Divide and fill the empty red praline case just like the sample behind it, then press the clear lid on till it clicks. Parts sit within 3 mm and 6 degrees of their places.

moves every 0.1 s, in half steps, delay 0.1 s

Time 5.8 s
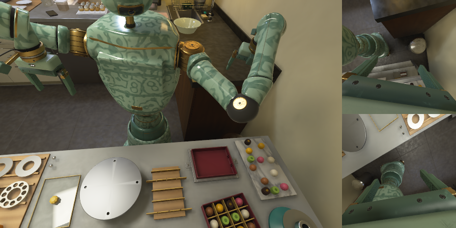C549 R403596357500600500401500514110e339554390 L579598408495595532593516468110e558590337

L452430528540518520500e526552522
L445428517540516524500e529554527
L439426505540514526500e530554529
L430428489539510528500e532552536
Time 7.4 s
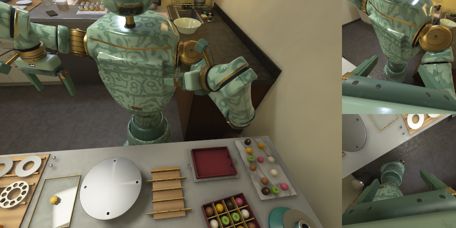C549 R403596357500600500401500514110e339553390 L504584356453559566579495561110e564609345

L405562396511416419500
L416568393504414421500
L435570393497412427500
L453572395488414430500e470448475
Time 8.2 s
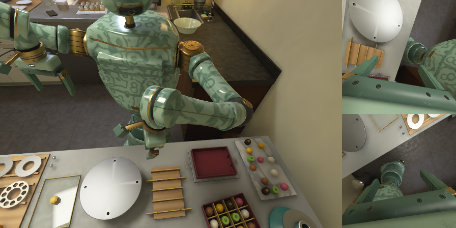C549 R402597357500600500401500514110e339553390 L484612319479595521479474594110e554592335

L531554464478510484500e524470510
L532550469481510487500e523474512
L532544473485508489500e521478512
L533538477489506490500e518480510
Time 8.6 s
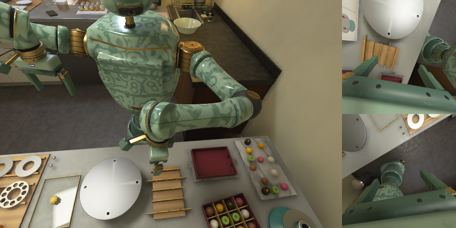C549 R403596357500600500401500514110e339554390 L491624311491599508484490598110e559585337

L532534481491506490500e516484510
L529528484492506493500e514486509
L525522489494504494500e514486509
L520518492496502494500e507494504
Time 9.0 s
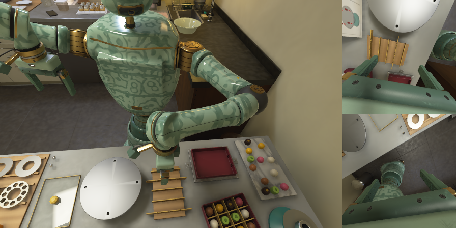C549 R403596357500600500401500514110e339554390 L498632307498600502488497599110e562582339

L515512494497502497500e507496504
L510508497e505496504
L504502499498500499500
hold
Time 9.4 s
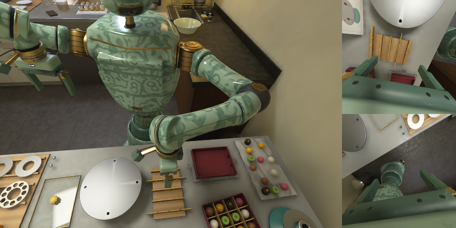C549 R403596357500600500401500514110e339553390 L501634306500600500489500599110e564580340

hold
L498510499500500500460
L496522501500500500460
L494538500500500500460
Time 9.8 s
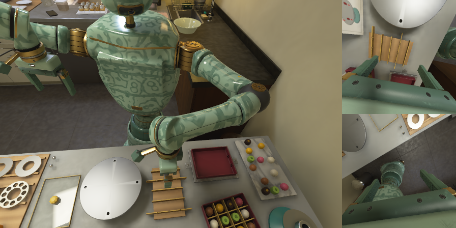C549 R403596357500600500401500514110e339553390 L500636306500600500489500599093e564581340

L494548500500502500460
L496548501500502500460
L497540501500500500460
L499528502500500500460
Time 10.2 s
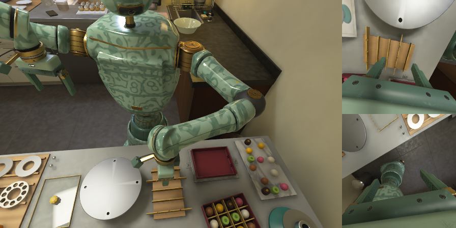C549 R403596357500600500401500514110e339553390 L499646306500600500490500599070e562586339

L499518502500500500460
L499510502
hold
L500500500
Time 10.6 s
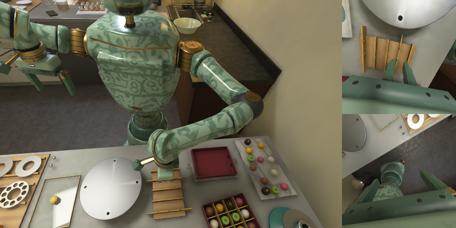C549 R403596357500600500401500514110e339553390 L499649306500600501489500599022e562588339

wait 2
L503514499
L503528497499498502500
L504540495
L504540495500498500500
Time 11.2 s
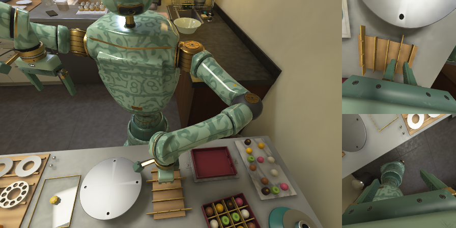C549 R403596357500600500401500514110e339553390 L499652305500600500489500599022e562590339

L503532499
L502522501
L502512501
hold
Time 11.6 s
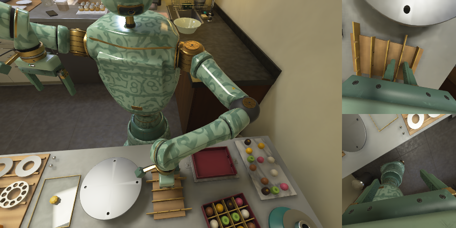C549 R403596357500600500401500514110e339553390 L500660304500600501488499599022e562594339

hold
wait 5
L501498503500500500478
hold
L500498500
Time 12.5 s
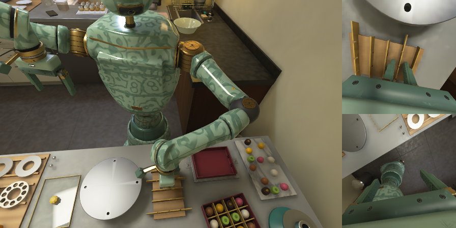C549 R403596357500600500401500514110e339553390 L500660304500600500488500599022e562594340

hold
hold
hold
hold
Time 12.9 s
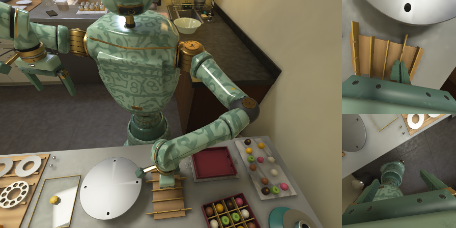C549 R403596357500600500401500514110e339553390 L500660304500600501488499599002e562594339

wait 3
L499486502
L501470503
L507452504
L518440510499500502500
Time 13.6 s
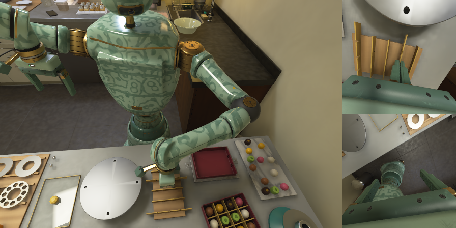C549 R403596357500600500401500514110e339553390 L500656305500600500488500599002e563591340

L545438524
L571450539499500502500
L587470549501500503500
L594490553
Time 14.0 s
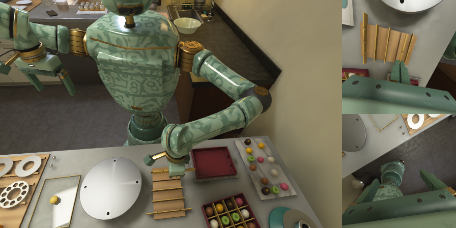C549 R402596357500600500401500514110e339553390 L509645309498600499488501599002e572586346

L596498554501500503500
L596500554
L598500554
L594500553502502501500
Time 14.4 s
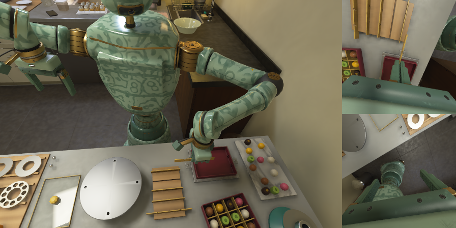C549 R403596357500600500401500514110e339553390 L529644321496600499488500599002e588585365

L576504543501500503500
L555510531
L528518516
L509520505
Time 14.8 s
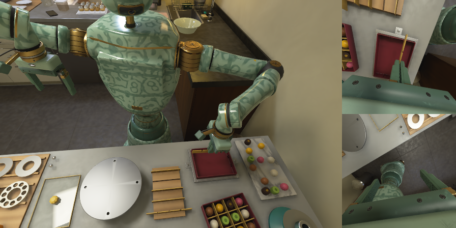C549 R403596357500600500401500514110e339553391 L545644330494600499488500599002e597585383

L502514501
hold
hold
L499500502
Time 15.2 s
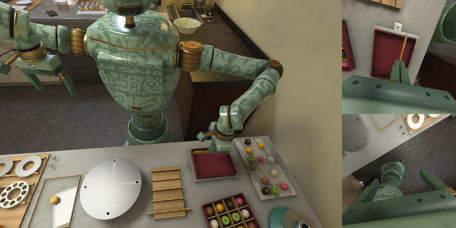C549 R403596357500600500401500514110e339553390 L547648330495600500488500599002e597586384

hold
hold
hold
L509514499
L514526496
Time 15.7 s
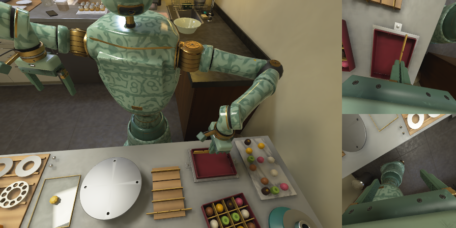C549 R403596357500600500401500514110e339553390 L547648330495600500488500599002e597586384

L511524498
L504516499
L500512500
L500510500
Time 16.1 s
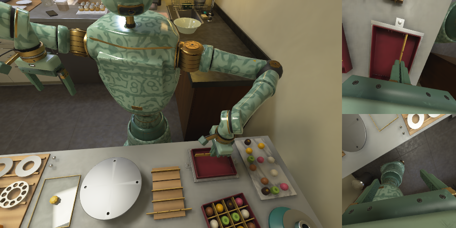C549 R403596357500600500401500514110e339553390 L549653330495600500488500599002e597586385

L504508501
L506506502
L504506501
L504508501499500496500
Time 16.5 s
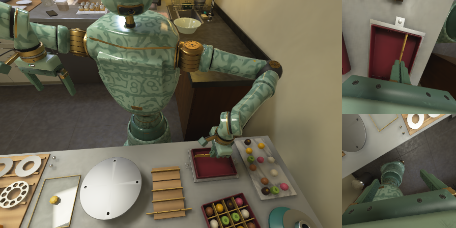C549 R402596357500600500401500514110e339553390 L549654330495600500488500599002e597587385

L502510501500500494500
L502512501502500494500
L502516501502498494500
L502518501
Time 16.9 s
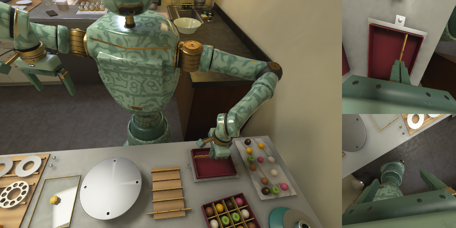C549 R402596357500600500401500514110e339553390 L549657330499600500488500599002e596587382

L502518501
L502516501
L502512501
L502508501
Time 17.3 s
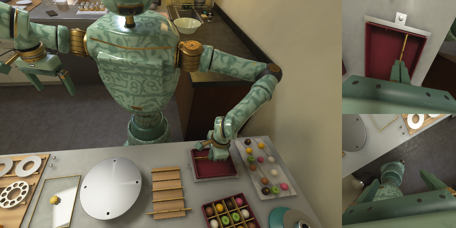C549 R403596357500600500401500514110e339553390 L549660330500600500488500599002e596588381

hold
L501504503
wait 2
L501504503500500500520
hold
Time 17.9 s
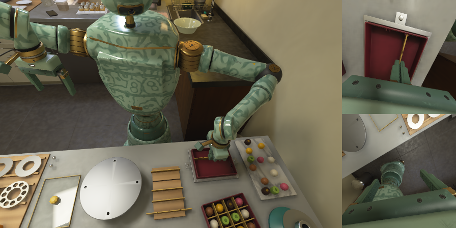C549 R403596357500600500401500514110e339553390 L549661330500600500487500599002e596588381

hold
L500498500
L500490500
L500478500
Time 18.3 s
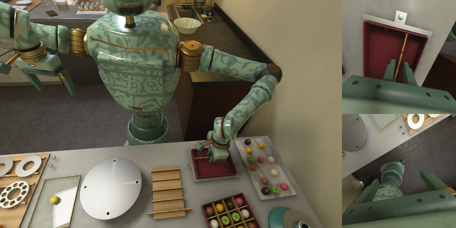C549 R403596357500600500401500514110e339553390 L549661330500600500487500599022e596588381

L494462494
L483444482
L465444461
L444464436
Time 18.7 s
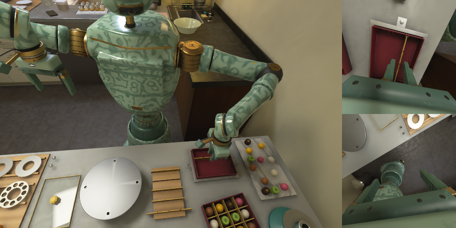C549 R403596357500600500401500514110e339553390 L547653328500600500487500599022e596587380

L432484422e449496400
L425494417
L427496418
L427498418
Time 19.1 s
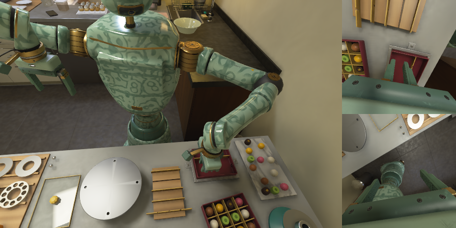C549 R403596357500600500401500514110e339553390 L534648312500600501487499599022e586586361

L427500418
L425502417
L425502417
L427500418
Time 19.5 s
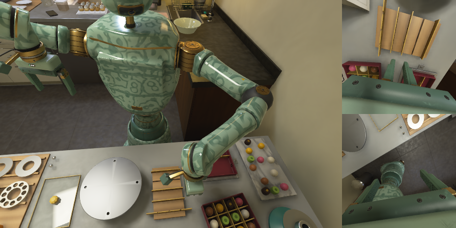C549 R403596357500600500401500514110e339553390 L518648294500600501487499599022e569587344

L438506428
L456516449
L476524471
L493524489498500499500
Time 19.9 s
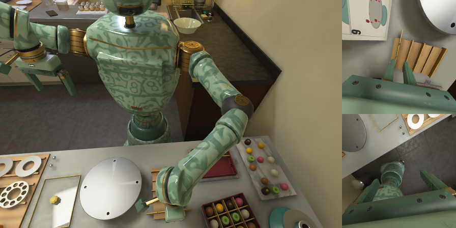C549 R402596357500600500401500514110e339553390 L505650279500600501488499599022e551588334

L501518498
L502510501
hold
hold
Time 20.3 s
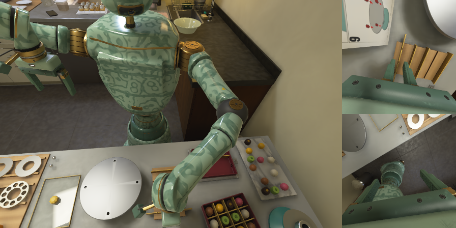C549 R403596357500600500401500514110e339553390 L504654278500600500488500599022e549590333

L500500500
hold
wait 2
L499508502
L499516502
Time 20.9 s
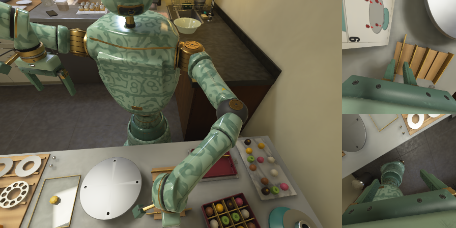C549 R403596357500600500401500514110e339553390 L504654278500600500487500599022e549591333

L500522500
L500522500
L499520502
L499512502
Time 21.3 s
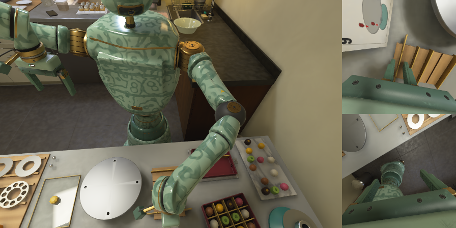C549 R403596357500600500401500514110e339553390 L503659278500600500487500599022e548593333

L500506500
hold
hold
hold
L499498502500500500478
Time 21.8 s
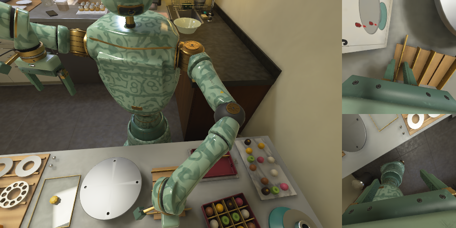C549 R403596357500600500401500514110e339553390 L503660277500600500488500599022e548594333

hold
hold
hold
hold
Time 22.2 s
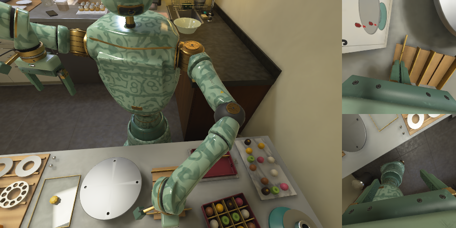C549 R403596357500600500401500514110e339553390 L503660278500600500488500599002e548594333

hold
L502486501
L502472501
L502452501
